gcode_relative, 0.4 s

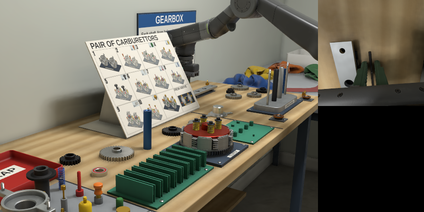R 656 -448 7, 0 0 -100, 94 -33 0, 15. Base. Camera 374 1208 394, 22 -94 -26, -97 -23 1

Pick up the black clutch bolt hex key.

G91 G1 X0.0 Y0.1 Z0.0 A-0.5 B0.1 C0.0 S0.0
